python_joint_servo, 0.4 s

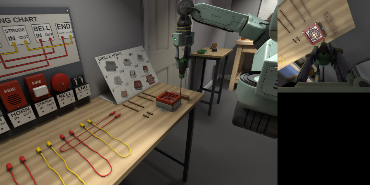R joints 79 114 -62 104 -57 108 57, 604 -127 233, 0 0 -100, -33 -94 0, 31. Torso joints 615. Base. Camera 130 483 449, 73 -52 -44, -60 -80 -6
arm.servo_j([1.370, 1.998, -1.081, 1.822, -1.003, 1.890, 0.991])
arm.gripper.move(0.031)
torso.move(0.615)
base.move(0.000, 0.000, 0.000)

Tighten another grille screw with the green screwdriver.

arm.servo_j([1.378, 2.006, -1.090, 1.820, -1.007, 1.879, 1.957])
arm.gripper.move(0.022)
torso.move(0.614)
